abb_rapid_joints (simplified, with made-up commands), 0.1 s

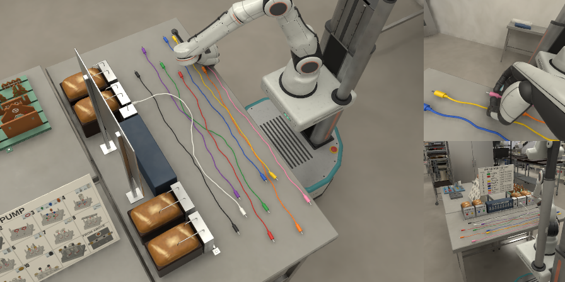R joints 26 24 112 -63 91 155, 371 -342 1, -1 -43 -90, -100 1 0, 3, tips 24 49 154, 25 85 156, 9 61 104, -14 57 92, -30 56 83. Torso joints 414. Base. Camera 1070 840 1583, -29 -42 -86, -86 51 4
MoveAbsJ [25.6,23.7,111.7,-62.8,91.5,155.3], v10, fine, tool0;
g_MoveTo 3.2;
Set_thumb [24.4,48.7,153.8];
Set_index [25.3,85.1,155.9];
Set_middle [9.0,61.3,104.1];
Set_ring [-14.0,57.2,92.3];
Set_little [-30.3,55.7,83.3];
Set_torso [414.0];
Set_base [0.0,0.0,0.0];

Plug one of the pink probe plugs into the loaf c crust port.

MoveAbsJ [25.4,24.9,111.2,-62.6,90.9,155.9], v150, fine, tool0;
g_MoveTo 6.5;
Set_thumb [23.8,46.3,154.1];
Set_index [24.7,86.7,156.2];
Set_middle [9.0,61.5,106.0];
Set_ring [-14.1,57.4,93.4];
Set_little [-30.4,55.9,84.6];
